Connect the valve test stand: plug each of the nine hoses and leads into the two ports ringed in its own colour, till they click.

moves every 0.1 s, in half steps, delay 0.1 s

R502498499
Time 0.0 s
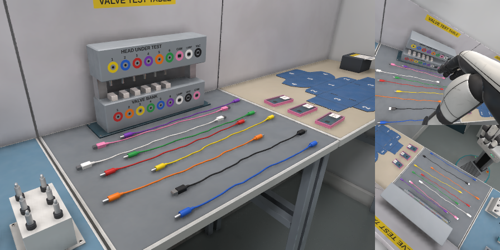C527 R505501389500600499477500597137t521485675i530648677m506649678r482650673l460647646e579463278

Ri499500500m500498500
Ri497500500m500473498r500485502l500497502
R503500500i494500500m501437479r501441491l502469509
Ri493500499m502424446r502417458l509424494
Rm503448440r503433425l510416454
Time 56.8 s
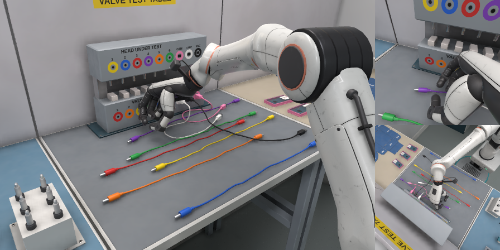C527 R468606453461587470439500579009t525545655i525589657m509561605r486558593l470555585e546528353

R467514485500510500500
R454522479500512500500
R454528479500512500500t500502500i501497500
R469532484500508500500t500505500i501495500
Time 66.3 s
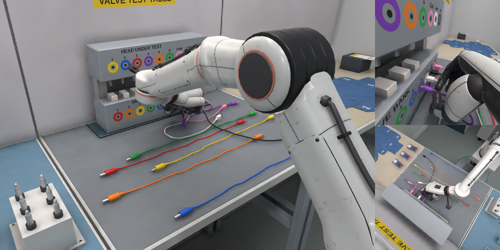C527 R491604485487582556577473557000t524555655i526578657m509561605r486557594l470555585e530528345

R494496505t501504497i501495497m500500499r500500499l500500499
R491496508i501494497m500500498r500500497l500501498
R488496510t501505498m500501497l501501497
R486496511r500501498
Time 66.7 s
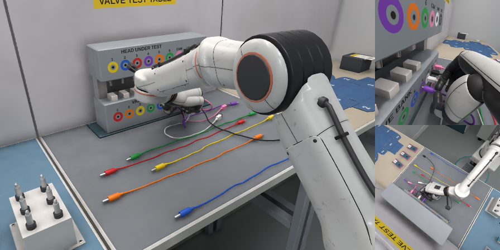C527 R490604486487582556578473557000t523555654i526576657m509561604r486557592l469556584e529529346

R488496510
R491494508m499500499r500500499l500500499
hold
R491492505503498500500
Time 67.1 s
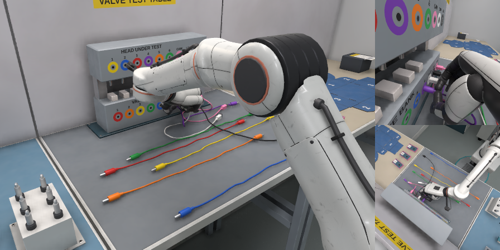C527 R490603487487582556578473557000t523555654i526576657m509562602r486558590l470556582e529530347

hold
hold
R496496501i501495498
R503498497t501501499i500499499m500500501r500500501l501500501
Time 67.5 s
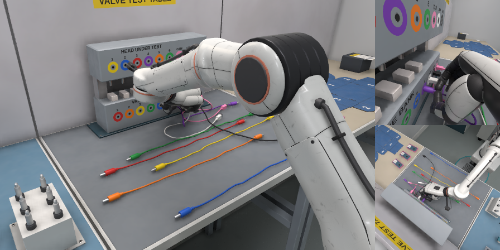C527 R490603487487581557578473557000t523556654i526576657m509562601r486557590l470556581e529530347

R506500495t501494500i499506499m500500502r500500503l500500502
R506498492t501490501i499511499m500500503l500500503
R508490488t500490501i498512501m500500503r500500503
R511480485i499507501l501499501
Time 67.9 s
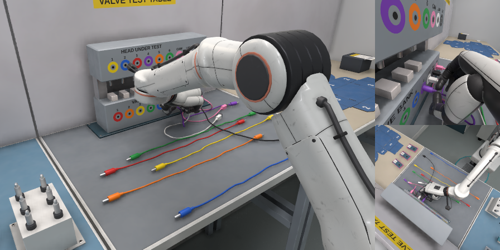C527 R490603487487581557577473557000t524550654i526582656m509562603r486557592l469556583e529528346

R516470479l501499501
R523460471
R531450459
R538450448496498501500
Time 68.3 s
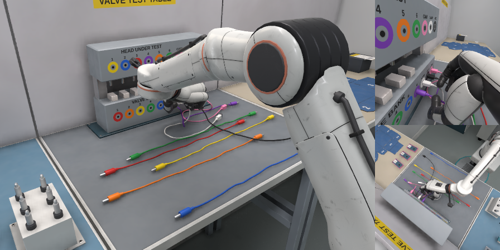C527 R493597482487581557577472557010t524544655i525589657m509562605r486557594l470555585e533523341

R536456431483484501500
R530466421472468500500
R522476417467460501500i500499500
R516488419469460500500
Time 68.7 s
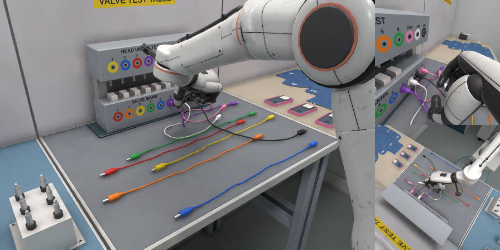C527 R500589467480586546570480569010t524545655i525589657m509562605r486557594l470555585e544512326

R511496419470460499500
R511500413472458497500
R512504407476456496500
R511508403482454497500
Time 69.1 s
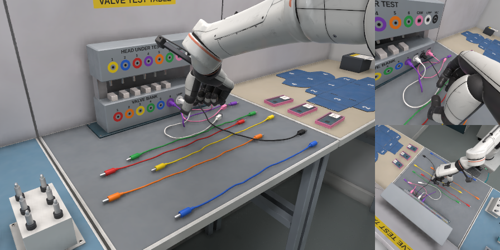C527 R502588448471594519545496589010t524544655i525588657m509562605r486557594l470555585e554506313

R509512401486454499500
R511514403490454500500
R511514410493456504500
R511516413495460507500
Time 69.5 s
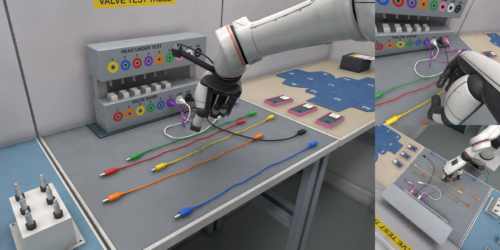C527 R504591425470595500513504599010t524545655i525588657m509562605r486557594l470555585e561503299

R509518417496462508500
R509520420498462510500
R510520424497464513500
R510522424497464513500
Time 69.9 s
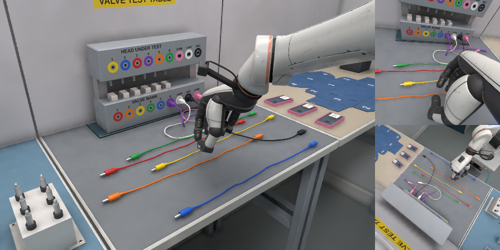C527 R506595406467594489483505598010t524545655i525588657m509562605r486557594l470555585e565504286

R508526421497462515500
R506530420497460518500
R503532425496462517500
R497536437495466512500
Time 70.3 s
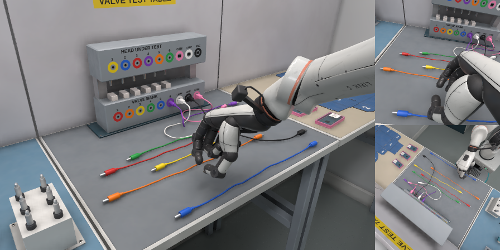C527 R507600389461590479456501590010t524545655i525588657m509562605r486557594l470555585e565504280

R497530459495476509500
R499516483
hold
hold
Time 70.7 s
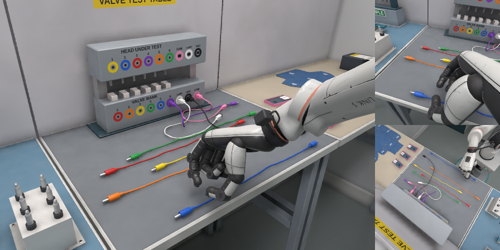C527 R507606379459587471441499581010t524545655i525588657m509562605r486557594l470555585e564504282

hold
R500500500
hold
R498500501
hold
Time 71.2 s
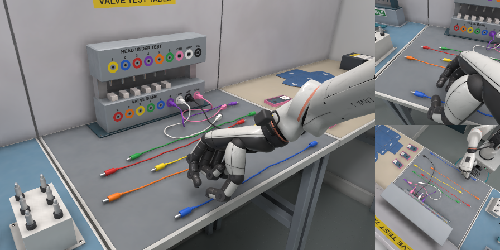C527 R507606379459586471441500581010t524545655i525588657m509562605r486557594l470555585e564504283

R500500500
hold
hold
R487506487500498500500
R472514476500496500500
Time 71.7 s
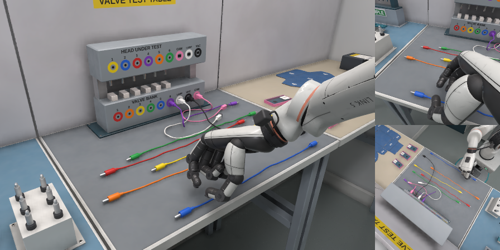C527 R506606379459586471441500581010t524545655i525588657m509562605r486557594l470555585e564504283

R462522469
R462528469500498500500t500503500i500497500
R475534479500498500500t501505500i501495500
R490534490i501494500
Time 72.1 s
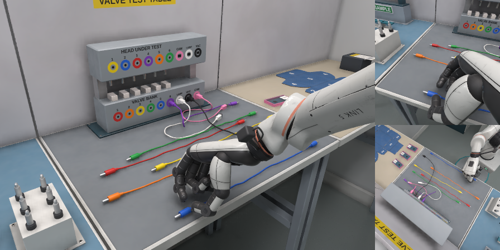C527 R498612372461587469439500579007t524546655i525587657m509562605r486557594l470555585e565504282

R497524497t500504500i500494500
R502512499i500494500
Rt499503500i500495500
Rt499501499i500497499r500500499
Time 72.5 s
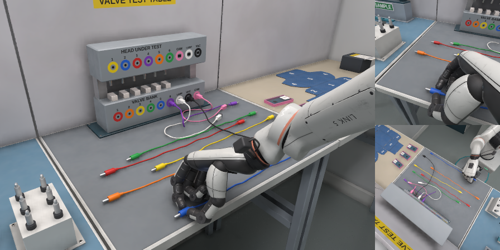C527 R498615372460586469439500579001t525549655i526581657m509562605r486557594l470555585e565504285

Rt500507496i502493496m500500497r500501496l500501497
Rt500512494i502488493m500500495r500500496l501500496
Rr500500496l501501496
R500502500i502490495m500500495r500500496l501501496
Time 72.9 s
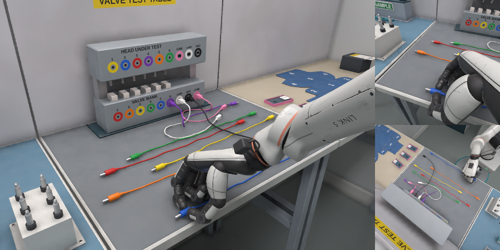C527 R498615372460587469439500579000t526550653i526578655m509562601r486557590l470556582e565504285

R500496500t500510496i502491496m500500496r500500496
R500488500t500509497m500500496r500501496l500501497
R502478499t501507497i501493497m500500496r500501496l500501497
R502468499t500504499i500497499m500500496r500501496l500501497
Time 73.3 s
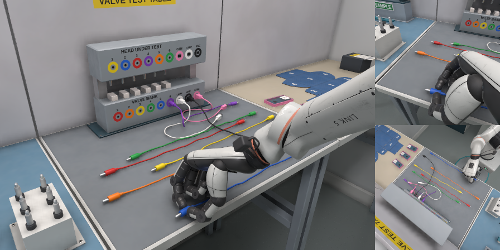C527 R498614372461587469439500579000t525550654i527578656m509562596r486558585l470557577e565504284

R499458506502502499500t500503499i500498499m500500496r499501496l500501497
R496450529502510493500t500504498i500496498m500501496l500501497
R492448553503520487500t501505498r499502498
R490456573504528483500t501506497i501494497m500501498r500502498
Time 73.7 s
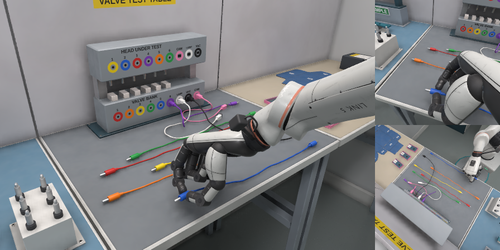C527 R497605376462588472444502583000t525550654i526579656m509563590r486559581l469559573e566504279

R488466583506532482500t501507497i501493496l500501499
R486474587505532481500t501508497i501492496r500502499
R487478588506532482500
R487482591506534485500t501509497
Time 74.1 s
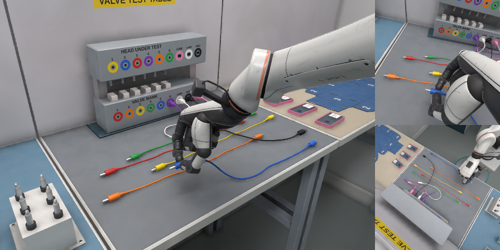C527 R495598394470594482465507593000t525550654i526579656m509564589r486561579l469560572e566504284

R487486591504536486500
R488490595505540488500
R490494601508542491500
R491498606509544495500
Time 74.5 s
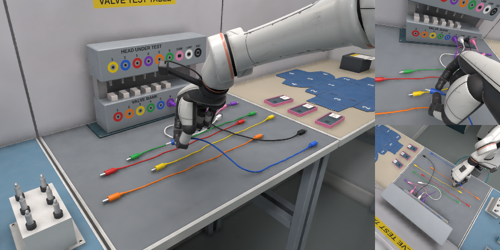C527 R492596416475596492494507600000t525551654i526579656m509564589r486561579l469560572e561503297

R491502611512548498500
R491506609516550500500
R491510606519550505500
R493512599524546507500
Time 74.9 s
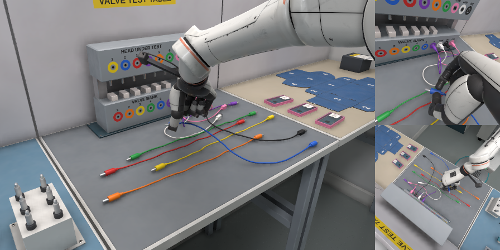C527 R490596440475597508529500596000t525551654i526579656m509564589r486561579l469560572e552506314

R493516592528546506500
R490520589531546503500
R487524591535548502500
R483524586534546500500
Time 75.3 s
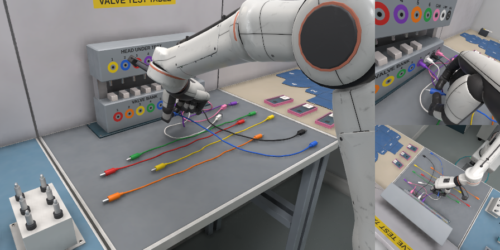C527 R488599463479591535560484578000t525551654i526579656m509564589r486561579l469560572e541513328

R478520567527538498500
R481514547516526497500
R489510527
R496504514504502499500
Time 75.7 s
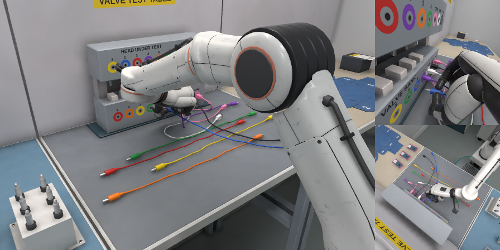C527 R484603477490585552577473558000t525551654i526579656m509564589r486561579l469560572e528526341

R498500504
R498500501
Rt502506498i501494498
Rt501503499i500496499
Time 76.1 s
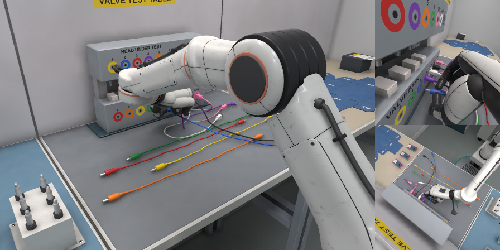C527 R483603479490584553577472558000t525551654i526579656m509564589r486561579l469560572e527528343

hold
Ri501496498m500500501l501499501
Rt501504498r500499501
hold
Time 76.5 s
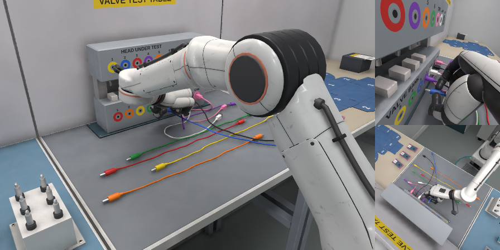C527 R483603479490584553577472558000t525550655i526579657m509564590r486561580l469559572e527528343

R503498497
R503496497
hold
hold
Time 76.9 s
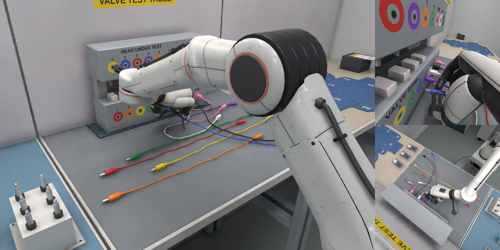C527 R484603479490584553577472558000t525550655i526579657m509564590r486560580l469559573e527528343

hold
R498498504501506502500
R495498509503512503500
R490500510503510503500i501495497
R492500509t501505498i501494497r499501499
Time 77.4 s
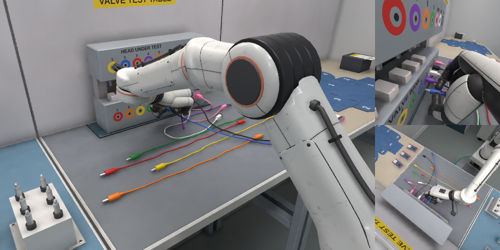C527 R483603480491583555579473554000t525550654i526579657m509564590r486560580l469559573e525530344

R496498508503502500500t501504498i501495497m500500499l500500499
R498498507i501496498
R497498505m500500501l501500500
R497496505i500496498m500500501
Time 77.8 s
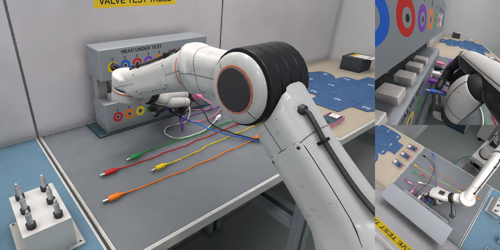C527 R481603482492583556581473552000t526550654i526579657m509564589r485561580l468559572e523533346

R498498504
hold
hold
Ri501496498
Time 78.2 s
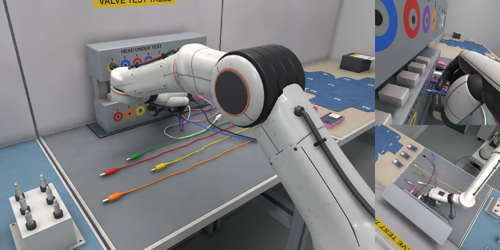C527 R481603483492583556581472552000t526550654i526579657m509564590r485561580l469559573e523534347

Rt501505499i501495498r500500501
R500498500t501508497i501492496l501500501
R498498501t501511495i502489494
R498498504t502513494i503488493r500500499
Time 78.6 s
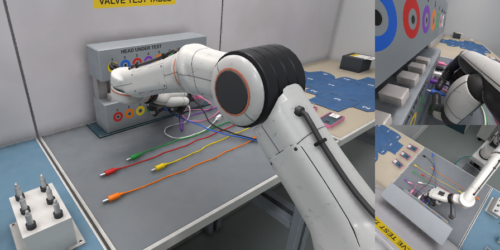C527 R481603483492583556581472552000t525550655i526579657m509564590r485561581l469559573e523534347

R497496505t502515493i503486492m500500499l500500499
R497496505t503517492i503484491
R495496507t504519491i503482489
Rt504519490i502481488
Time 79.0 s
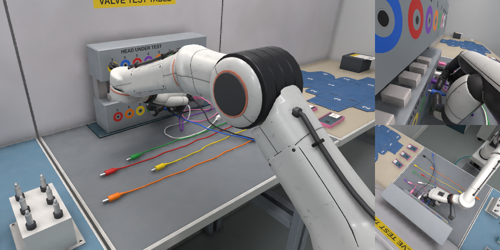C527 R480603483492583556581472552000t524551654i528579657m509564589r486561580l469559573e522535348

hold
hold
R503498500t504515493i503486492
R502498499t501505498i501495498
Rt500499500i500501500
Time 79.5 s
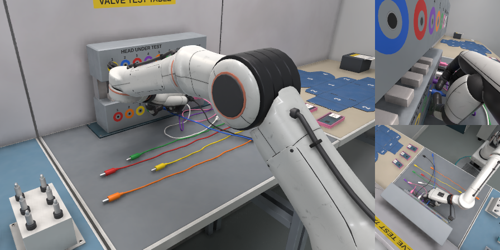C527 R479603484492583556581472552000t524551655i526579657m509564589r486561580l468559572e522535348

R503500497t500498500
R505500496t500498500i500502500
R505500493500498500500t500497500i499503500
R513500487501494502500t500497500i499503500
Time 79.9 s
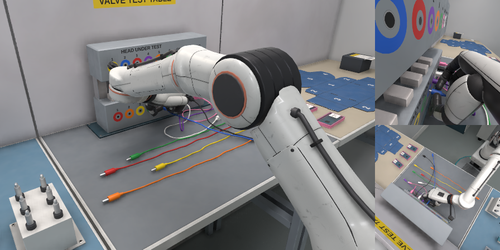C527 R480603484492583556581472552001t524549655i526580657m509564589r486561580l469559572e522535348

R518500480503492503500t501505500i500499500m499498516r500496514l502497512
R518500478503492503500t501507500i500499500
R515502480501492502500l501498509
Rt500504500i500500499
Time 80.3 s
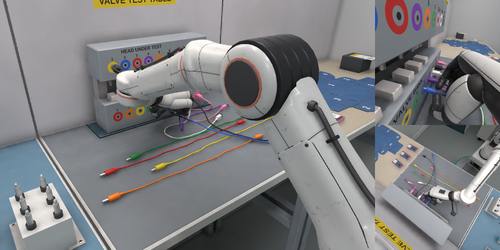C527 R482604480488581557578473556000t524552655i526582657m509561602r486557591l470556582e526529344

Rt500503500
R498496501t500503500
R497494503t500504500
R494496505t500504500
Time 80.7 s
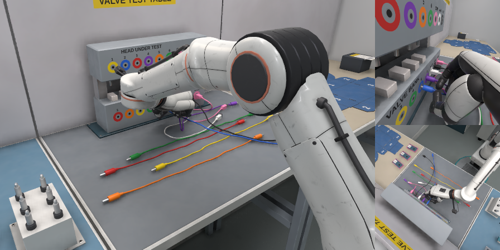C527 R483604479487581557577473557000t525557655i526582657m509561605r486557594l470555584e527528343

R492498506t500504500
R491498508t502501499i501497499
R490496510t503502498i501495498m500500498r500501498l500500499
R490494510m500500497r500501497l500501497
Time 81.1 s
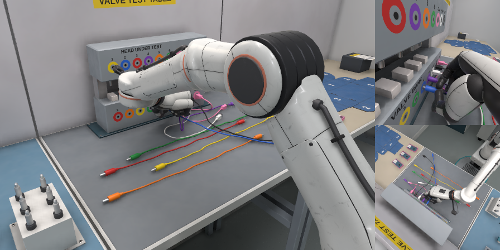C527 R482604480487582556577473557000t521560654i526583657m509561605r486557594l470555584e526529344

R494494508t505503499i501494497m500500496r500501496
R494494505t506504499i501494497l501501497
R494494505t506505499i501493497m500500497r500500498
Rr500500498
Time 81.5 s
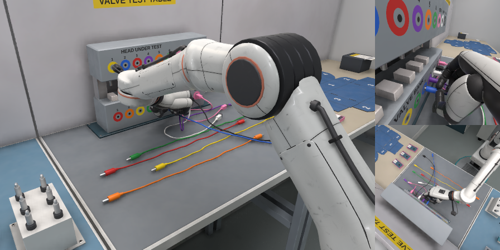C527 R481603481487582556578473557000t520559653i526582657m509562601r486558590l470556581e526529344

Rt506506498i501492496l500500499
hold
R494498505t506507497i502491495m500501499r500501498l500500499
hold
R491500505t506508497i502490495m500500498l501500499
